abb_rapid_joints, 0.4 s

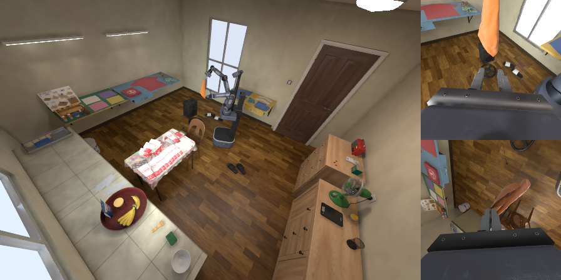R joints -15 26 33 44 -44 94 -65, 545 -125 549, 53 9 -85, -85 1 -53, 2. L joints -38 -4 -39 112 -139 -53 -90, 426 127 367, 39 -77 -50, -89 -45 0, 30. Torso joints 515. Base. Camera 193 2344 1563, 3 -70 -71, -99 -14 10
T_ROB_R: MoveAbsJ [-14.6,25.6,33.1,43.8,-44.3,94.0,-64.8], vmax, fine, tool0;
T_ROB_R: g_MoveTo 2.3;
T_ROB_L: MoveAbsJ [-37.6,-4.5,-39.0,111.9,-138.6,-53.0,-90.0], vmax, fine, tool0;
T_ROB_L: g_MoveTo 30.2;
Set_torso [515.2];
Set_base [0.0,0.0,0.0];

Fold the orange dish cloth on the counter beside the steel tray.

T_ROB_R: MoveAbsJ [-14.6,25.5,33.1,43.9,-44.3,94.0,-64.7], vmax, fine, tool0;
T_ROB_R: g_MoveTo 0.0;
T_ROB_L: MoveAbsJ [-37.6,-4.5,-39.0,112.0,-138.6,-53.0,-90.0], vmax, fine, tool0;
Set_base [23.3,-7.5,-0.2];
